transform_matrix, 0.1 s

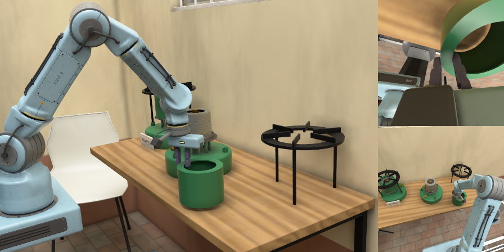R 491 -151 122, 0 0 -100, 50 -86 0, 21. Base. Camera -81 -1221 533, 48 84 -24, 86 -51 -7
matrix: 0.864 0.503 -0.002 0.491 0.503 -0.864 0.002 -0.151 -0.001 -0.003 -1.000 0.122; gripper: 0.021
base: 0.000 0.000 0.000

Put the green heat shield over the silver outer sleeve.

matrix: 0.865 0.502 0.001 0.500 0.502 -0.865 -0.001 -0.136 0.000 0.001 -1.000 0.158; gripper: 0.000
